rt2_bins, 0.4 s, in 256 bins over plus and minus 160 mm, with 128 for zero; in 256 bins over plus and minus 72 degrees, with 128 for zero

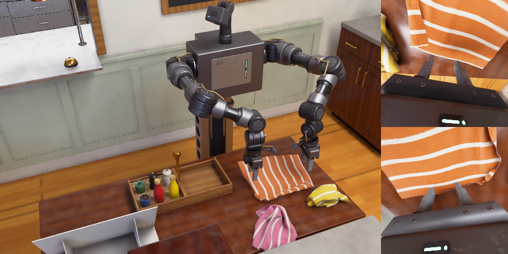R 532 -60 51, 0 1 -100, 99 -13 0, 51. L 575 191 64, 0 1 -100, -99 13 1, 50. Base. Camera 1743 -709 1272, -78 24 -57, 32 95 -4

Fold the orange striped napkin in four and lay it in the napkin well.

0 129 124 109 127 128 128 138 131 127 109 127 128 128 140 128 128 128
